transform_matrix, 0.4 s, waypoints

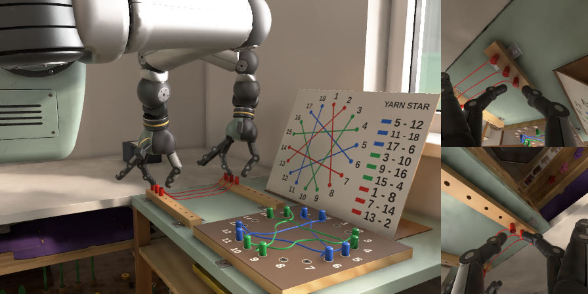R 325 249 60, 10 25 -96, -80 59 7, 24, tips 0 -22 145, 23 101 131, 0 20 146, -23 101 131. L 552 282 59, -21 -18 -96, 84 -54 -8, 24, tips 0 22 145, 23 -103 129, 0 -20 147, -23 -103 129. Base. Camera 99 -721 313, 37 91 -17, 93 -37 0
right matrix: -0.587 -0.804 0.097 0.325 -0.768 0.590 0.250 0.249 -0.258 0.072 -0.963 0.060; gripper: 0.024; thumb: 0.000 -0.022 0.145; index: 0.023 0.101 0.131; middle: 0.000 0.020 0.146; ring: -0.023 0.101 0.131
left matrix: 0.508 0.836 -0.208 0.552 0.820 -0.543 -0.180 0.282 -0.264 -0.079 -0.961 0.059; gripper: 0.024; thumb: 0.000 0.022 0.145; index: 0.023 -0.103 0.129; middle: 0.000 -0.020 0.147; ring: -0.023 -0.103 0.129
base: 0.000 0.000 0.000

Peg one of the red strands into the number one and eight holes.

right matrix: -0.585 -0.805 0.098 0.325 -0.768 0.589 0.251 0.249 -0.260 0.072 -0.963 0.045; index: 0.023 0.103 0.128; ring: -0.023 0.104 0.128
left matrix: 0.507 0.837 -0.206 0.552 0.821 -0.542 -0.180 0.282 -0.262 -0.078 -0.962 0.044; middle: 0.000 -0.021 0.147
